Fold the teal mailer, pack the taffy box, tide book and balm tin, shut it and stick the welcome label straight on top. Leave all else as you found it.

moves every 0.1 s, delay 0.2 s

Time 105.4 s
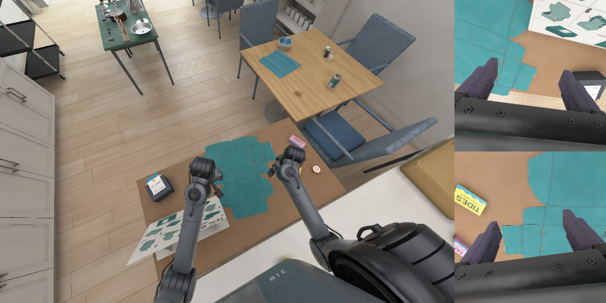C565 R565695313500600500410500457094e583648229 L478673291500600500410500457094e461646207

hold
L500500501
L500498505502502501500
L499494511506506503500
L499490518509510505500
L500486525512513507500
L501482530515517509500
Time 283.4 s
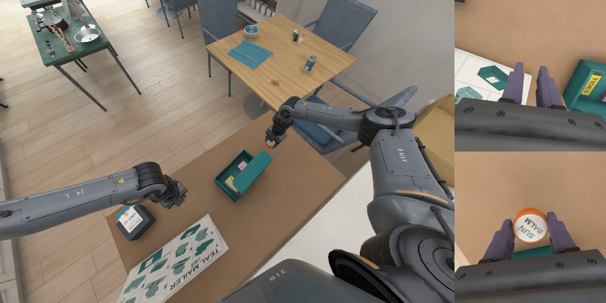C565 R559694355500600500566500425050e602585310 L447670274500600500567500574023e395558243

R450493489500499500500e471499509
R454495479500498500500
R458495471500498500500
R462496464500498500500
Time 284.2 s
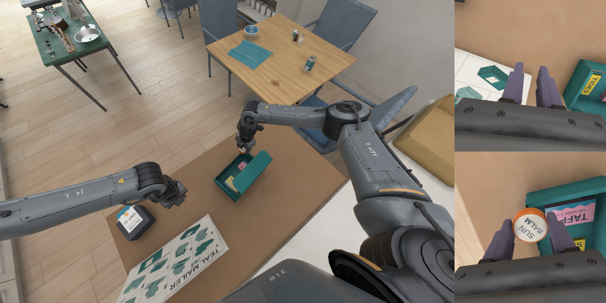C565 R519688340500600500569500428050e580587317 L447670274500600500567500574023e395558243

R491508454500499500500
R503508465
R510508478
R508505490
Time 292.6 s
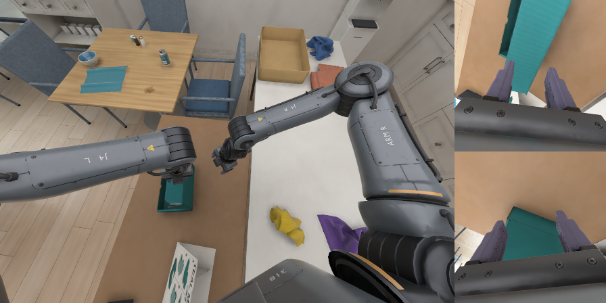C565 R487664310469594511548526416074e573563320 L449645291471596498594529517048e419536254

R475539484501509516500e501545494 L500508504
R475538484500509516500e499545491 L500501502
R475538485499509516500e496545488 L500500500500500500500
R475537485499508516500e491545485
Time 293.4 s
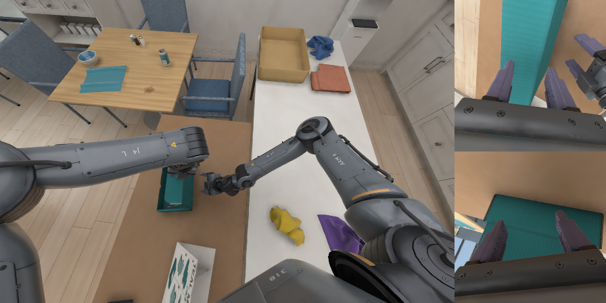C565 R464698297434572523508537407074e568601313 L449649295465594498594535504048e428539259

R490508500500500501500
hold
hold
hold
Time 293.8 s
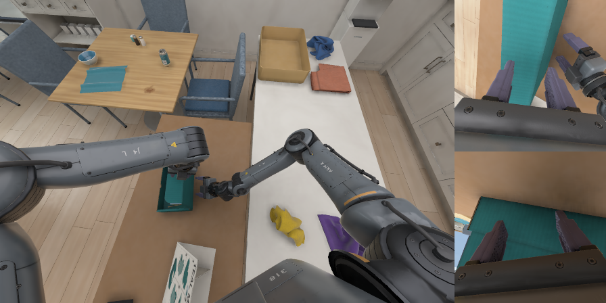C565 R458704295431568525504537407074e561610307 L449649295465594498594535504048e428539260

R494503500500501500500 L498507500500500499500
R488506500 L496515500500501498500
R488505498500501500500 L495517499500501498500
R493502499 L495517500500501499500
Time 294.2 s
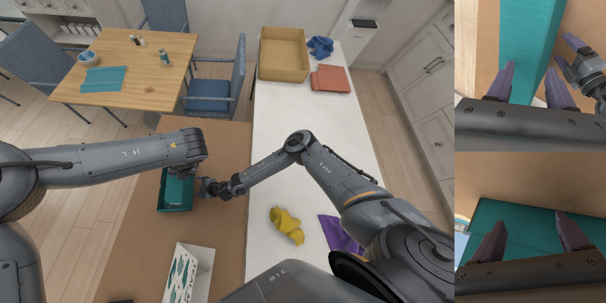C565 R456705295431568525503537407074e560611307 L449651295467594498594533504048e427540260

R497500500 L497517500500501505500
L498517500500500511491e529512512
L499517500500500513500
L497515500500500511500
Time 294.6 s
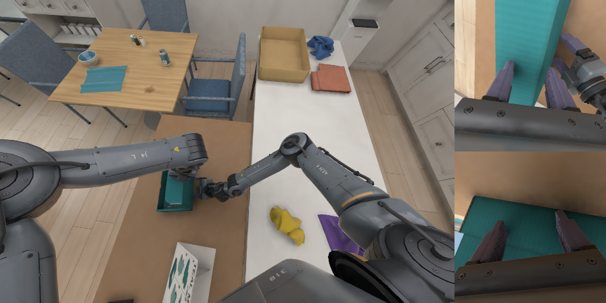C565 R453706295431568526502537407074e557613305 L447659295462593499593538502049e428545261

L491510500500500501500
L484506499500500489500
L480505499500500484500
L482506499500500483500e445501479
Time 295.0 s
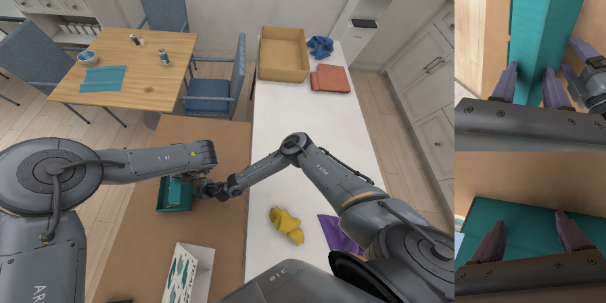C565 R454706295432568526502537407074e557612306 L444664295455589498589545503040e437550265

L484507500501500483500e444508475
L483508500501500483500e449511473
L483510499501501483500e455513472
L484511499500500483500e460518472
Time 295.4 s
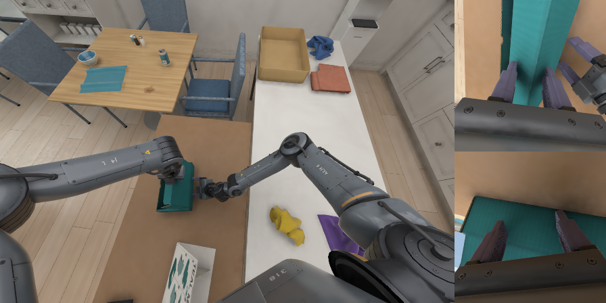C565 R453706295431568526502537407074e557613306 L436667294479598499598521503040e414550256

L485512499500500483500e466519473
L485513499500500483500
L487514500500500484500
L488515500500500484500e482522481
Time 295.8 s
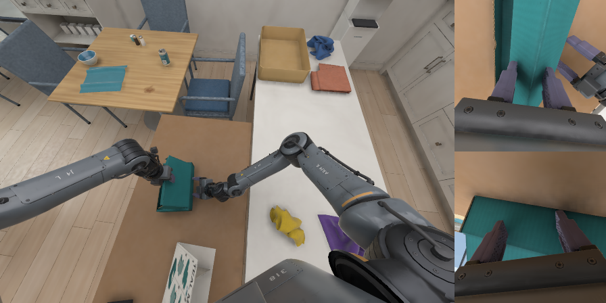C565 R453706295431568526502537407074e558612306 L429671294505600500600495503040e396557244

L489516500501500483500e483527479
L489517500501500484500e488526484
L490517500501500484500e493523489
L492517500501500484500e497522494
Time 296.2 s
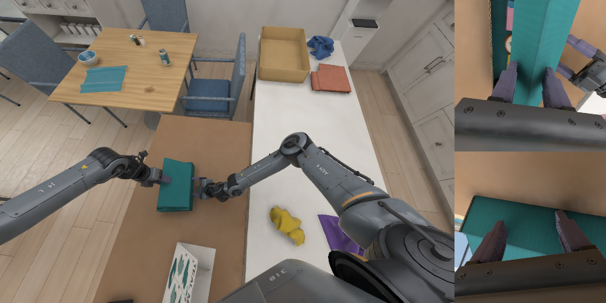C565 R453706295431568526502537407074e558612306 L423677294530595500595470503040e387566234

L493518500500500484500e502524497
L494519500500500484500e506525501
L496519500501499484500e507526502
L496518500501499486508
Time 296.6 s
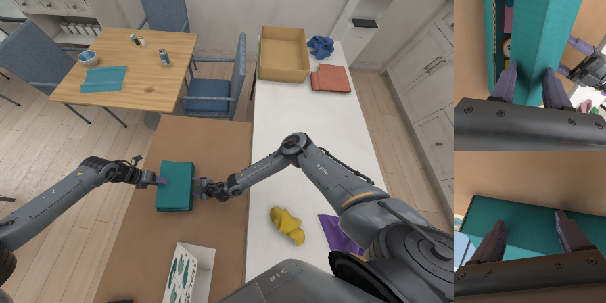C565 R453706295431568526502537407074e557612306 L419684294553585501585447502041e386576231

L496512499500500496500
L495504499500500508516
L494501500500500514500
L493501500500500515524
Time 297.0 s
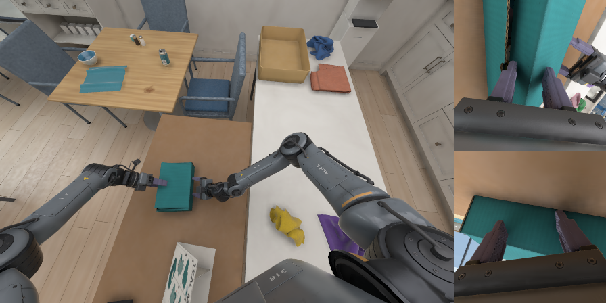C565 R453706295431568526502537407074e557613305 L417690294563577502577437502041e389585233

L495500500499500514500
L495500500499500514509
L494500500500500514500
L494500500500500513500
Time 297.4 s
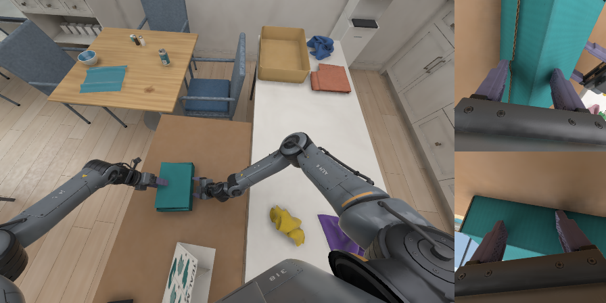C565 R453706295431568526502537407074e557613306 L415691294545589501589455503072e388580233

L495503500499500512500
L496506500499500511500
L497508500500500509500e504503505
R500500500 L498508500500500509500e504506504
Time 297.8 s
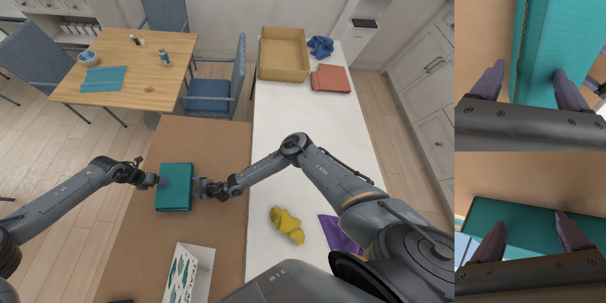C565 R453706295431568526502537407074e557613306 L412691294527596501596473503075e388576234

L498509499500500509500e505505506
L499510500500501509500e507505508
L499509500
L500507499
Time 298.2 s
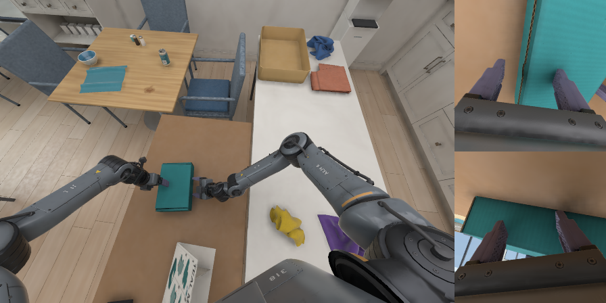C565 R453706295431568526502537407074e557613305 L411695294514599501599486503075e390577236

L500506499
L500506499
hold
hold
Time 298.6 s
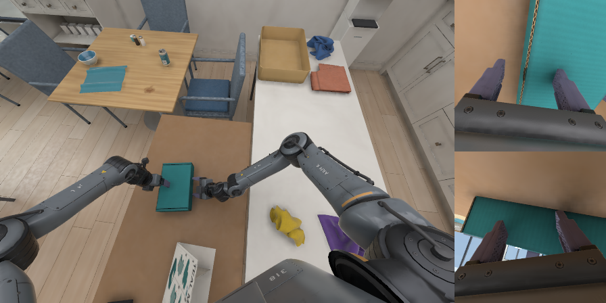C565 R453706295431568526502537407074e557612306 L411697294511599501599489502075e392579238

R516488500e514489508 L500499499
R529477500e527481514 L500496499
R523483502 L502494501
R507495500 L500492501
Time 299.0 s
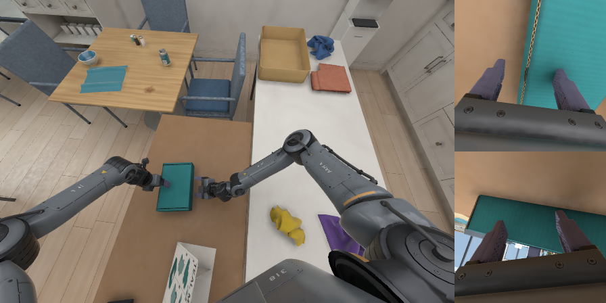C565 R458702295431568526502537407074e560611307 L411697293511599500599489502074e392579238

L497486500
L499481500
L501487501
hold
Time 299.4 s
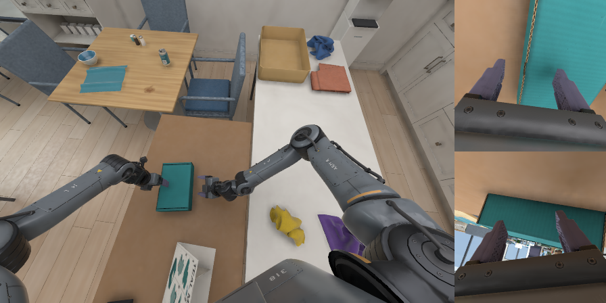C565 R461699295431568526502537407074e565607309 L411692294511599501599489502074e390577237

hold
hold
L500499500
R500495500e500495500 L500495500e501495501
R500487500e500487500 L500487500e501487501
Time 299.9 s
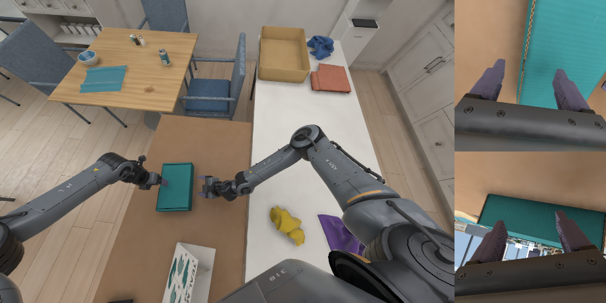C565 R461699295431568526502537407074e565607309 L411690294511599500599489502074e390575236

R500480501e500480500 L500480500e500480501
R500476501e501477501 L500476500e500477500
R500474500e502477501 L500474500e499477499
R500476500e501478501 L500476500e500478500
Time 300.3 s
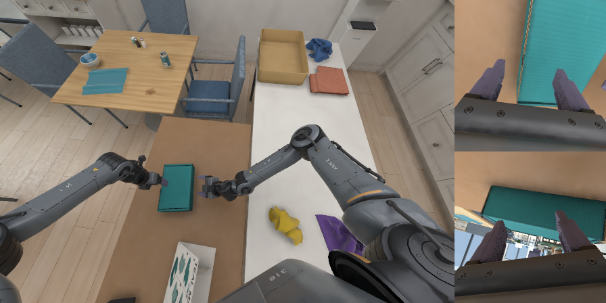C565 R461699295431568526502537407074e565608309 L411690294511599500599489502074e389575236

R500481500e499480500 L500481500e501480501
R500487499e498483498 L500487500e502484502
R500494499e498491498 L500494499
hold
